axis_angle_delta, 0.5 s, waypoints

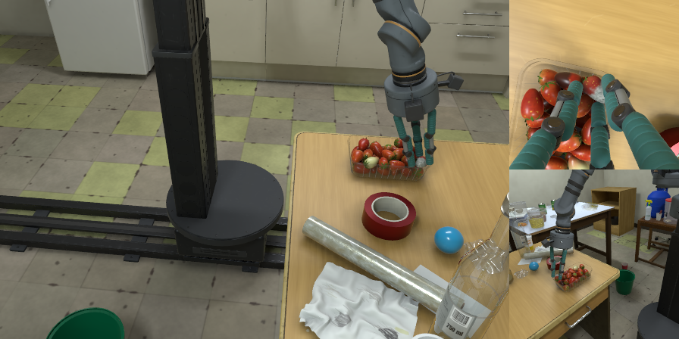R 518 -404 777, 31 0 -95, 78 -58 25, 27. Base. Camera 235 -1238 1386, -8 77 -63, 99 10 0

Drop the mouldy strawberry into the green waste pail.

position: -0.5 0.7 3.8; rotation: 0.74 -0.16 -0.65 4.9; gripper: 2.3
base: 0.0 0.0 0.0
